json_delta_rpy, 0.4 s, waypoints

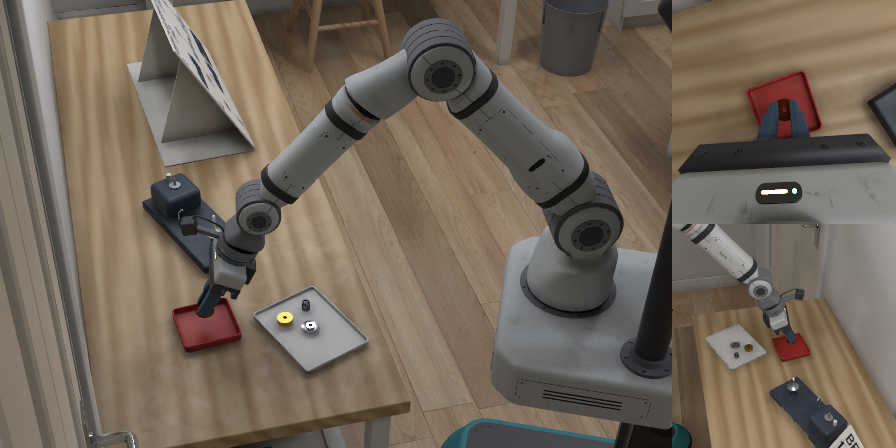R 658 193 55, 41 14 -90, 30 -95 -1, 15. Camera 166 1500 1356, 16 -76 -63, -98 -21 1

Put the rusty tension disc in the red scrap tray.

{"arm": {"position": {"x": 0.1, "y": 0.4, "z": -28.0}, "grip": 0.08}}
